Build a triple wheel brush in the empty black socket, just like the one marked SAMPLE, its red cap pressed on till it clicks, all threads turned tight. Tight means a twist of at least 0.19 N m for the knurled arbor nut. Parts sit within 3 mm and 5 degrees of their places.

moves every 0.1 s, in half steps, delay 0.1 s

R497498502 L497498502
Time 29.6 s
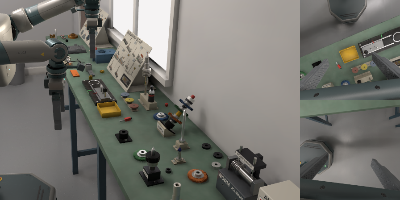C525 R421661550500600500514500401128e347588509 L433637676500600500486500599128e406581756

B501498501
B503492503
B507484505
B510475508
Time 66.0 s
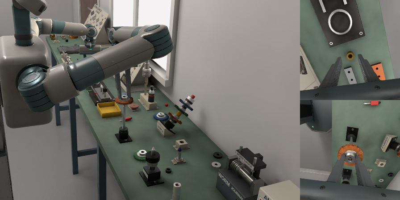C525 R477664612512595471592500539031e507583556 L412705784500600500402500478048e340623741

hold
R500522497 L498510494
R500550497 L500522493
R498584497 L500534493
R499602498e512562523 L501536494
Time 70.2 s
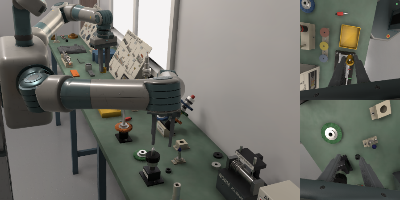C525 R518691563498598483599500488056e512604493 L449662678500600501424500435022e391601739

L554496369499488498500e641462444
L556496371499488498500e636460435
L554498372499488498500
L552498373497488500500
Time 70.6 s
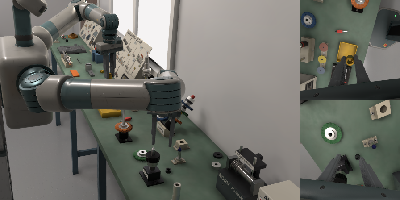C525 R518691563498598483599500488056e512604493 L459661656500600501429500430022e415594728

L552500373497488500500
L552500373499488498500e616478408
L552502373499488498500e610478400
L552502376499488498500e600482397
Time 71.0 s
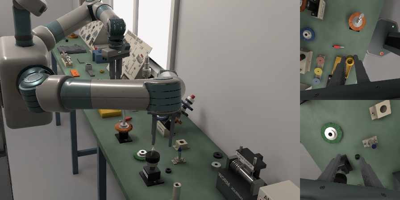C525 R518691563498598483599500488056e512604493 L467662637499600500433500426022e435590712

L548504384499490498500e588490401
L543504398499490498500
L531502422
L522502446499494498500
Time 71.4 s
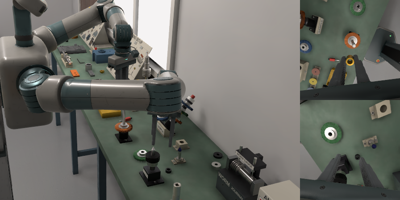C525 R519692563498598483599500488056e512604492 L475663617499600501438500421022e449588695

L510500470
hold
hold
hold
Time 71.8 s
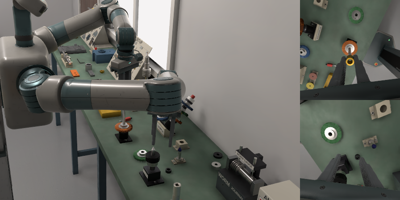C525 R518691563498598483599500488056e512604492 L477663612500600500440500420022e451588692

hold
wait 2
R497498502 L497498502
L496500505
R496498505
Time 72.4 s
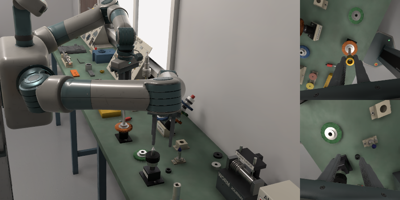C525 R518692563498598483599500488056e512604493 L477663612500600500440500420022e451588692

hold
R497496502
L496498501
hold
hold
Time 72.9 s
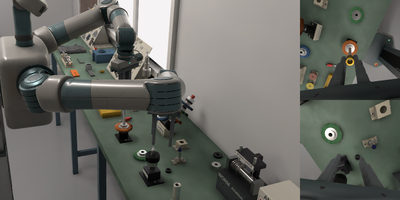C525 R518691563498598483599500488056e512604493 L477663612500600500440500420022e451588693

hold
hold
L497502502
L497506502
L498510501
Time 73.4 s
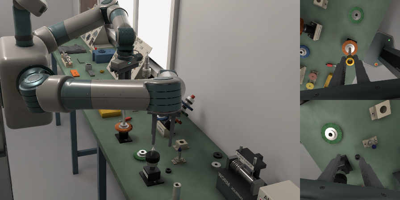C525 R518691563498598483599500488056e512604493 L477664612500600500440500420022e451588693

L498510501
L497512500
L496512501
hold
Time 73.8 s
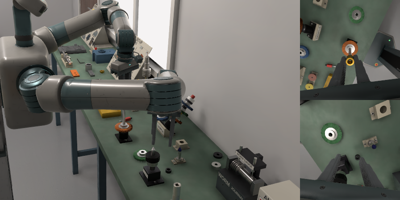C525 R518691563498598483599500488056e512604493 L477666612500600500440500420022e451590693

hold
hold
L498520501
L498542501
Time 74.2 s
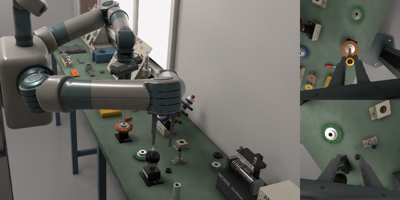C525 R518691563498598483599500488056e512604493 L477667612500600500440500420022e452590693

L497568500
L497584500
L496594501e517558500
L497596502e516560501
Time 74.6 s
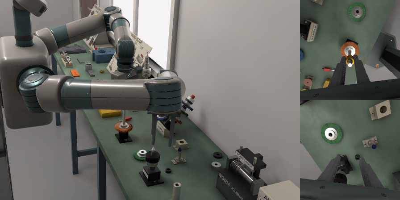C525 R518691563498598483599500488056e512604493 L477681612500600500440500420022e454599693

L496584501e513554500
L496570501e510548503
L497544500
L498522501500500500526
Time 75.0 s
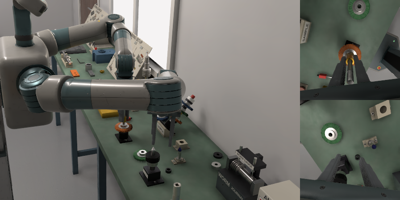C525 R518691563498598483599500488056e512604493 L477694612500600500440500420022e457607692

L498508501
hold
hold
hold
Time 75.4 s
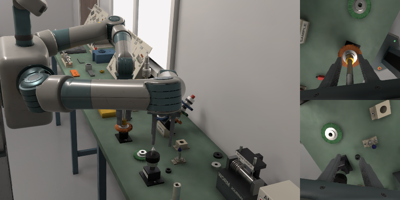C525 R518691563498598483599500488056e512604493 L477695612500600500439500420048e457608692

hold
R483508510 L480494513499498498500
R465518524 L460490527498492497500
R442532539 L453486550498486497500
R428540551 L462488569496478495500
R424546552500502500500e519524568 L490494587496472495500
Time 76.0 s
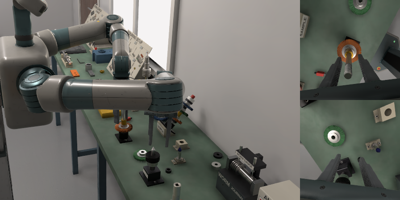C525 R513695567498598483599500488056e514606499 L472694618501600499444500417048e451607700

R429546548e516520565 L522502596497466492500
R444542539 L554508599497464492500
R458534527 L578514597497464492508e450518553
R475520516 L591516592498466491500e463516538
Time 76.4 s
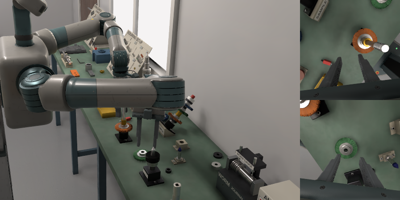C525 R502703576498598482599500487056e517610509 L476694634506600497461500408048e440609713

L599520586498466491500e476520525
L602522583498468491500e488524514
L606522581498468491500
L609522578500470490500
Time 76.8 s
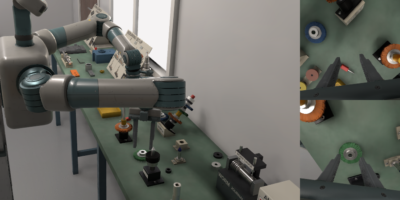C525 R500705577498598483599500487056e517610510 L494698648510599497480499402056e437612716

L606524575500472490500
L602524569501474492500
L592522563501476492500
L574518549502480493500
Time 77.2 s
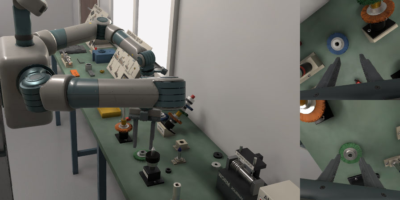C525 R500705577498598483599500487056e517610510 L512702661514599499496499400056e439617715

L554512535502486493500
L530506517
hold
hold
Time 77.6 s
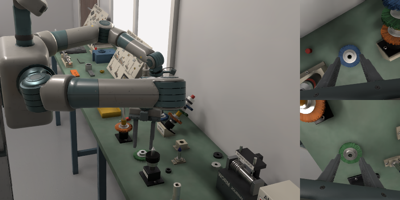C525 R500705577498598483599500487056e517610510 L521705667517599501504500400056e441619714

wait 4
R499500498 L499498498
hold
hold
R498506497 L499498498
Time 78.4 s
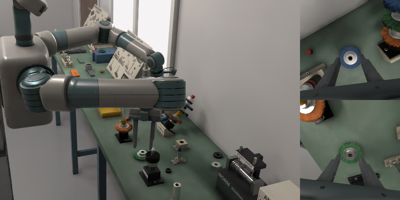C525 R500705577498598483599500487056e517610510 L521705667518598501504500400056e441619713

R498516497
R498524497
R499528498
R499524498
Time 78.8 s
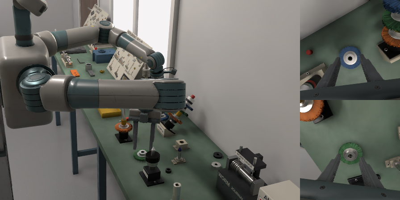C525 R500708577498598483599500487056e517613510 L521705667518598501504500400056e441619713

R497518500
R497510500
hold
hold
